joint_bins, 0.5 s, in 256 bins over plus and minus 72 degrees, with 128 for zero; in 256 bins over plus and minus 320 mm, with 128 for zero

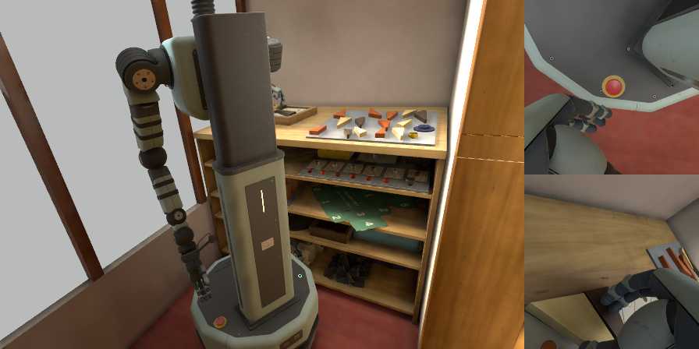R joints 106 9 -33 60 12 -61 100, 502 -526 861, 1 -2 -100, -66 -75 1, 40, tips 13 13 105, 20 65 105, 6 66 106, -9 34 54. L joints 25 3 6 56 4 1 -5, -78 202 418, -92 0 -39, -39 -1 92, 81, tips 13 10 103, 18 -89 104, 3 -90 105, -11 -90 102. Torso joints 690. Base. Camera -821 359 1144, 80 -45 -40, -53 -84 -10

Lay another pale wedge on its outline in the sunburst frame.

149 129 120 158 130 141 121 127 128 128 128 128 128 128 128 128 128 128 128 128 128 128 128 128 128 128 128 255 128 128 128 128 128 128 128 128 128 128 128 128 128 128 128 128
